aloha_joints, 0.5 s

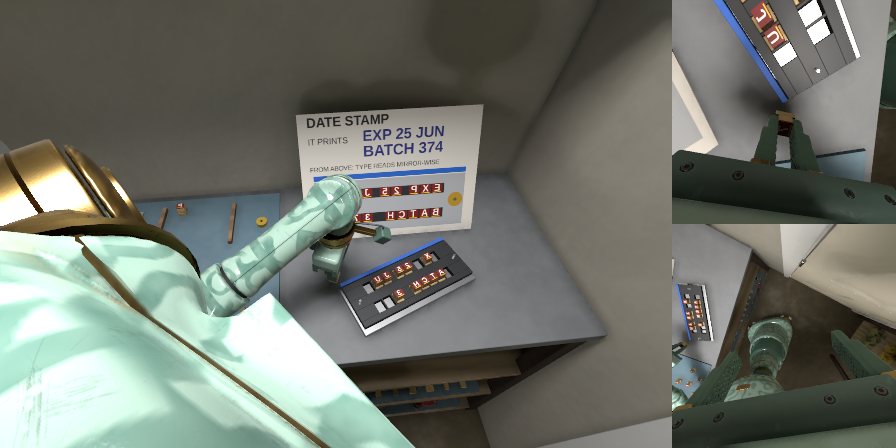R joints 145 40 -123 95 -90 112 -172, 428 -242 533, 2 0 -100, 0 -100 0, 110. L joints 0 20 -1 114 76 -141 2, 329 313 82, -1 0 -100, -89 -46 1, 15. Torso joints 457. Base. Head 46 51. Camera 85 55 669, 44 45 -77, 72 -70 0
[-0.002, 0.341, -0.016, 1.982, 1.319, -2.469, 0.030, 0.14, 2.538, 0.706, -2.145, 1.665, -1.564, 1.961, -3.010, 1.00, 0.457, 0.000, 0.000, 0.000, 0.802, 0.885]

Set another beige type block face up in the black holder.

[0.164, 0.008, -0.101, 1.815, 1.027, -2.524, 0.754, 0.00, 2.538, 0.705, -2.144, 1.666, -1.563, 1.960, -3.008, 1.00, 0.457, 0.000, 0.000, 0.000, 0.802, 0.885]
